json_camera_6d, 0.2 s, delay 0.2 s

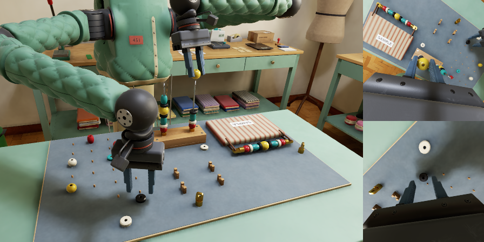R -100 160 638, -4 88 48, -100 -6 3, 42. L 45 -148 799, 17 96 20, -80 25 -54, 30. Camera 500, 4 -88 -48
{"right": {"position": [-0.100, 0.160, 0.638], "rotation": [-0.059, 0.473, -0.879, -0.998, -0.062, 0.034], "gripper": 0.042}, "left": {"position": [0.045, -0.148, 0.799], "rotation": [0.573, 0.064, -0.817, -0.801, 0.255, -0.541], "gripper": 0.030}}

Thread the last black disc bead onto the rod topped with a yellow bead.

{"right": {"position": [-0.101, 0.185, 0.651], "rotation": [-0.059, 0.473, -0.879, -0.998, -0.062, 0.034], "gripper": 0.042}, "left": {"position": [0.045, -0.136, 0.804], "rotation": [0.572, 0.065, -0.817, -0.802, 0.254, -0.541], "gripper": 0.026}}
